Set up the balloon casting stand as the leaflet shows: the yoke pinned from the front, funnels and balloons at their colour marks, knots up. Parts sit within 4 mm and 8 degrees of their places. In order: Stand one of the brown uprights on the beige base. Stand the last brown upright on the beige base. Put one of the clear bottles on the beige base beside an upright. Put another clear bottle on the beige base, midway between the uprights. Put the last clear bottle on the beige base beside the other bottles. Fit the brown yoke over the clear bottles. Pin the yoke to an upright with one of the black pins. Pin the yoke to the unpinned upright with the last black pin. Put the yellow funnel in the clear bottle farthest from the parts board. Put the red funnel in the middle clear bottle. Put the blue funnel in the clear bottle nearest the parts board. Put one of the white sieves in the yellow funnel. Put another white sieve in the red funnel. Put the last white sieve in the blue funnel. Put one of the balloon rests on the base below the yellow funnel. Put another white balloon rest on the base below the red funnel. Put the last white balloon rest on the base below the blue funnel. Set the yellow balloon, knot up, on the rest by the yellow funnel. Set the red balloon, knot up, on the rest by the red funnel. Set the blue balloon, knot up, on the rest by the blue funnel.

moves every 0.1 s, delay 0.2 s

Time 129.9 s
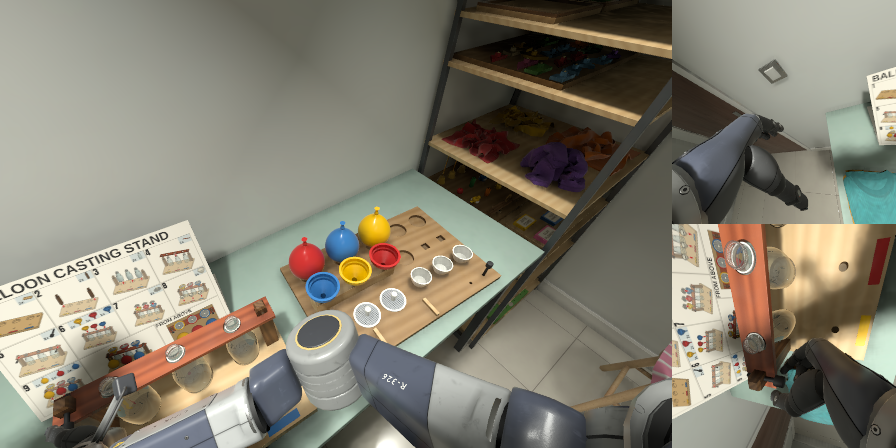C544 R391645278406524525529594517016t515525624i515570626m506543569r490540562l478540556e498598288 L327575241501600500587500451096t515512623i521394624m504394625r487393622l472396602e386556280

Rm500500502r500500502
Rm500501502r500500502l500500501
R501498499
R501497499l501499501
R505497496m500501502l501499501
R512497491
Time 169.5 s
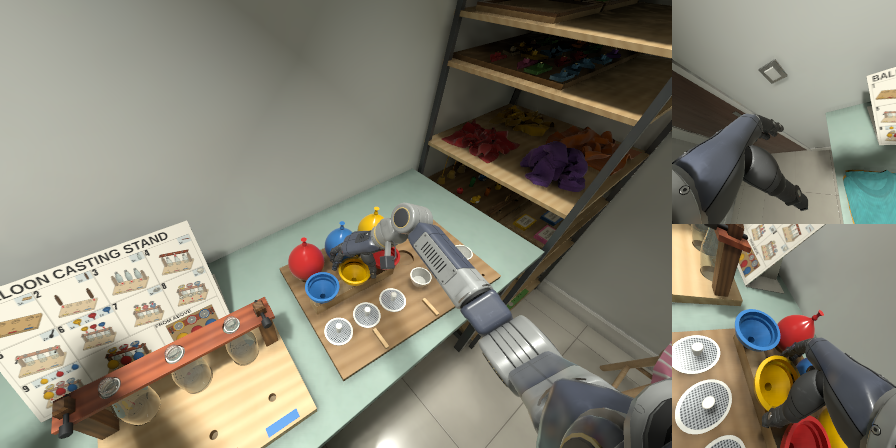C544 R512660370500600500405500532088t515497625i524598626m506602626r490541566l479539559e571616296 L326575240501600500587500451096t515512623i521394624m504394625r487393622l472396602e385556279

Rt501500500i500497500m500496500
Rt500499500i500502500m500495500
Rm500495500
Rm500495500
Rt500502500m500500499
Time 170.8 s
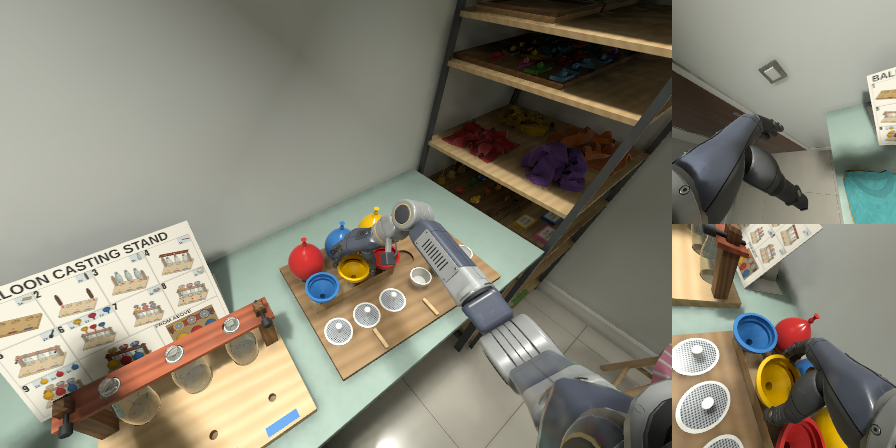C544 R512655371500600500405500532080t515500625i524595626m506595625r491540561l479539555e573614297 L326575240501600500587500451096t515512623i521394624m504394625r487393622l472396602e385556279

R488461490499498500500r499500497l500500498
R480460485500497500500
R474462481500496500500r500501498l500501499
R470464478500495500500
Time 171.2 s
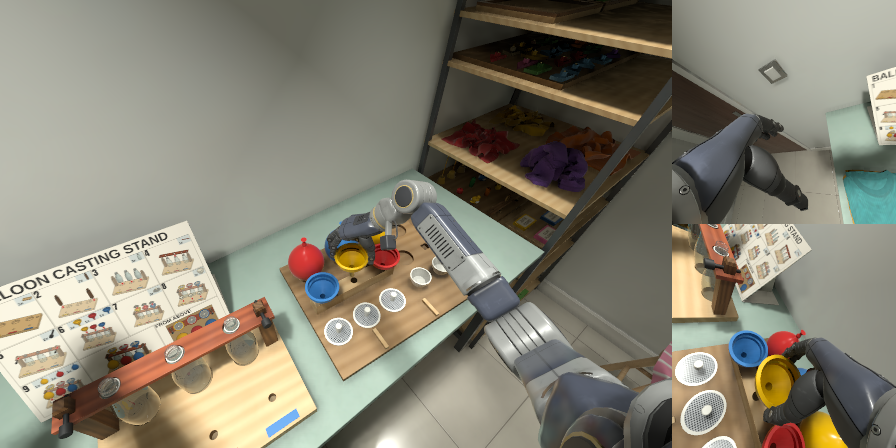C544 R508640368500600500405500530080t515500625i524595626m506594625r490540558l479540553e573610301 L326575240500600500587500451096t515512623i521394624m504394625r487393622l472396602e385556279

R469466477500495500500
R467470476500495500500r499501499l500501499e488488515
R465473474500494500500e486487515
R463477473500494501500e482489513
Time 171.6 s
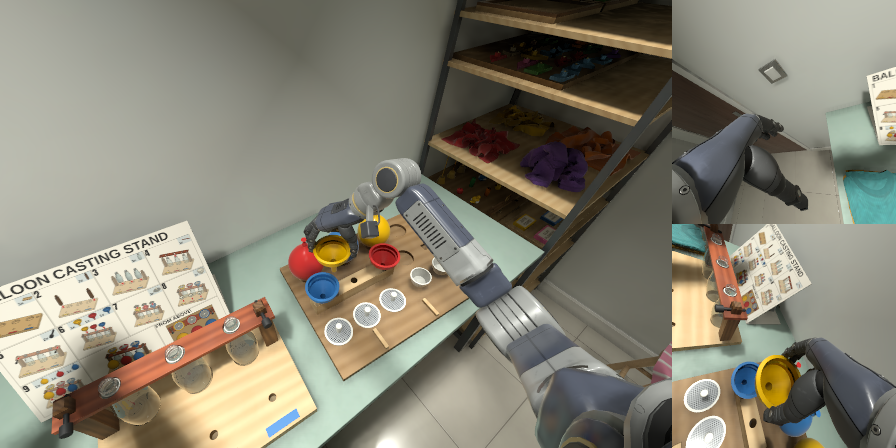C544 R494624358500600500403500523080t515500625i524595626m506594625r490541557l479541552e569605307 L326576240501600500587500451096t515512623i521394624m504394625r487393622l472396602e385557279

R461481472499494501500r500502499
R460484472499494500500
R460486472500494500500
R459489471500494501500
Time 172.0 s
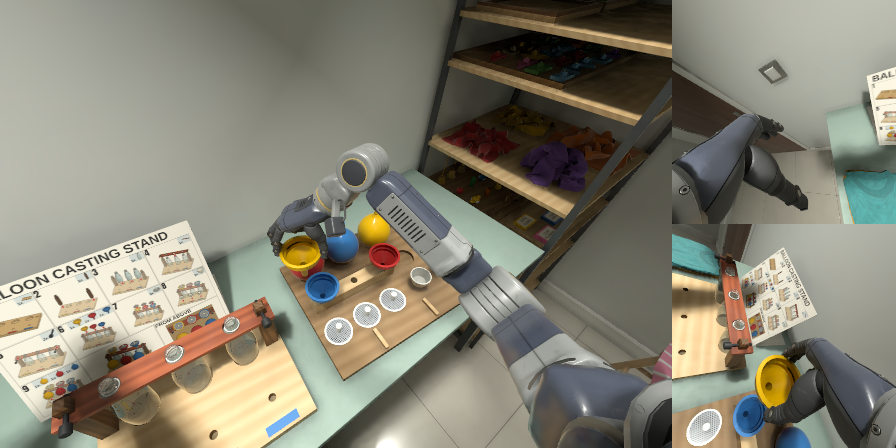C544 R477615347500600500401500514080t515500625i524595626m506594625r490543556l478541551e559601312 L326575240500600500587500451096t515512623i521394624m504394625r487393622l472396602e385556279

R459491471500494501500
R459491472500494500500e470487506
R459491471500494500500e469486505
R459491471500494501500e467487503
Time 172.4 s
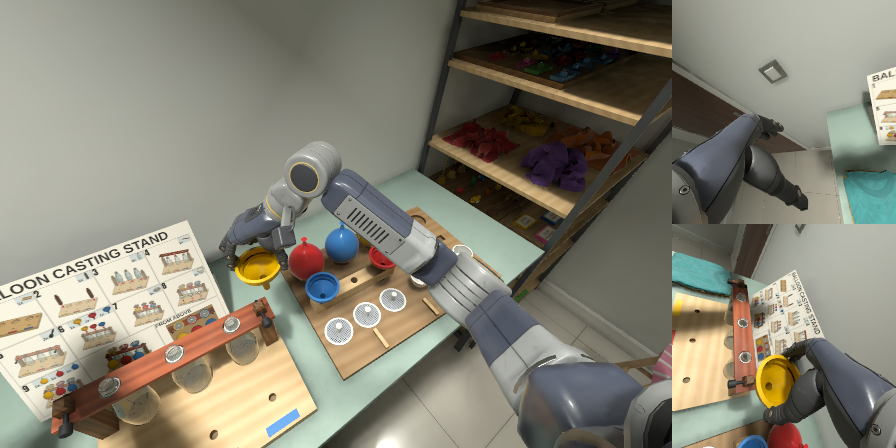C544 R459610335500600500400500505080t515500625i524595626m506594625r490543556l478541551e547596315 L326575240500600500587500451096t515512623i521394624m504394625r487393622l472396602e385556279

R459491471500494501500
R460492471500494501500
R459495471501495501500
R459499470501495500500
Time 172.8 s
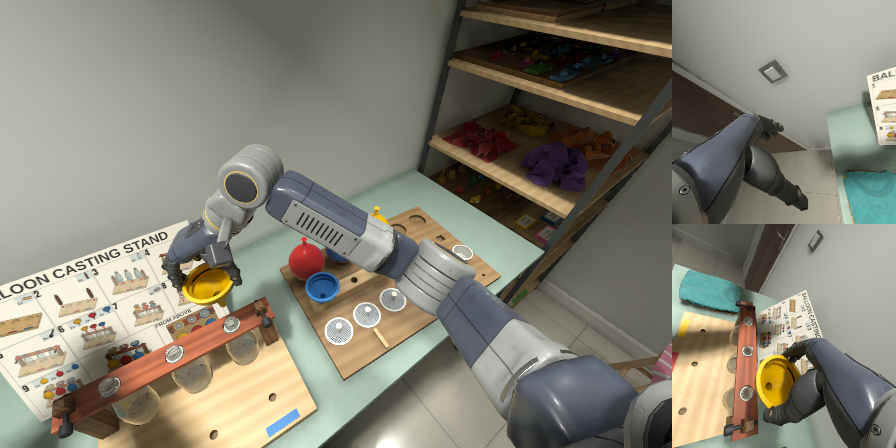C544 R440607322500600499400500496080t515500625i524595626m506594625r490543556l478541551e531590315 L326575240500600500587500451096t515512623i521394624m504394625r487393622l472396602e386556279

R459502470500495500500
R459505471500495501500
R460507471500495501500e466489484
R461509472500495501500e467489482
